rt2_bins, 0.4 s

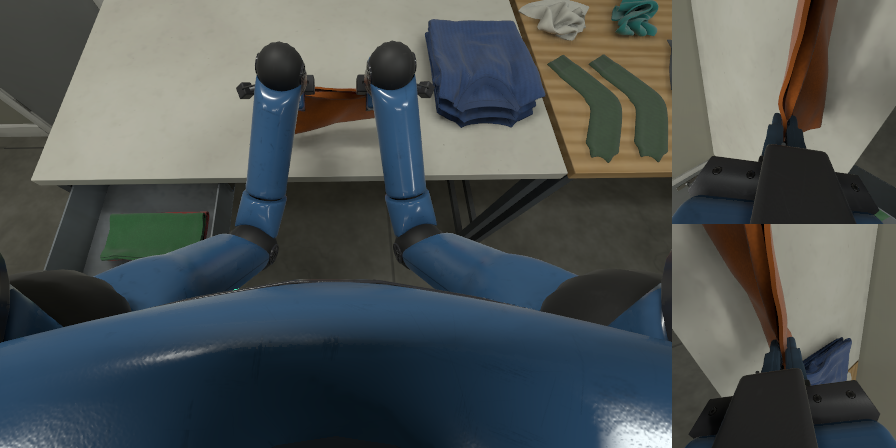R 622 -89 986, 57 1 -82, 82 0 57, 10. L 620 88 988, 58 0 -82, -82 -1 -58, 9. Base. Head 0 69. Camera 86 -2 1525, 36 0 -93, 0 -100 0

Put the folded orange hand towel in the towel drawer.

0 128 128 128 128 128 128 240 128 128 128 128 128 128 237 128 192 128 128 128
